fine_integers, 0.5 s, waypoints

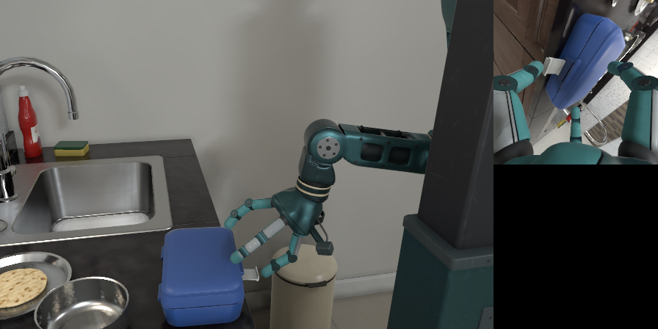R 129 292 78, 7 76 -64, 6 64 76, 112, tips 0 -65 153, 55 32 153, -55 32 153. Camera -542 452 525, 90 -21 -38, -22 -97 2
12880,29212,7815,1208,28143,13075,11168,0,-6451,15267,5532,3194,15292,-5546,3202,15292

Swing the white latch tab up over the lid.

12905,30605,6700,1203,28048,13237,11900,0,-6801,15252,5882,3345,15268,-5893,3352,15268
